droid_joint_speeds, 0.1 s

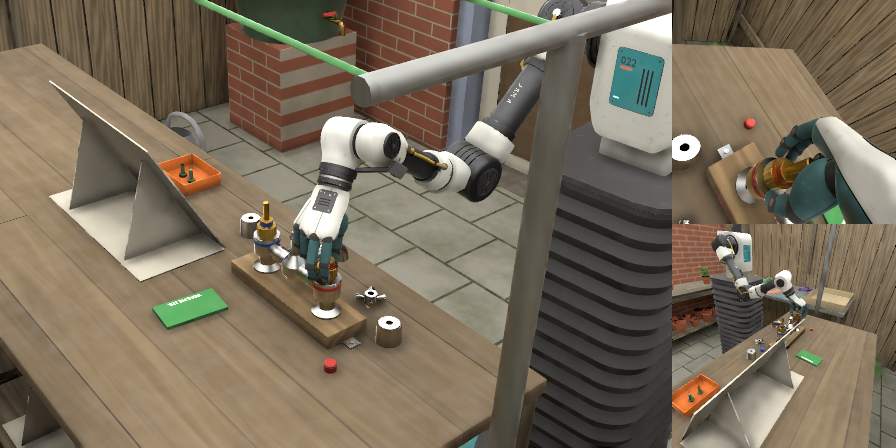R joints 34 8 90 21 -89 -19, 587 -240 122, 0 -1 -100, 93 38 -1, 39, tips 15 20 124, 24 74 125, 6 74 125, -10 40 66, -21 39 60. Torso joints 400. Base. Camera 1464 645 949, -61 -60 -51, -71 70 2

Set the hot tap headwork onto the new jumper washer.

[0.61, 0.19, -0.97, 1.03, -0.61, -1.89, 0.59, 0.000, 0.000, 0.000, 0.000, 0.000, 0.000, 0.000, 0.000, 0.000, 0.000, 0.000, 0.000, 0.000, 0.000, 0.000, 0.000, 0.000, 0.000, 0.00]
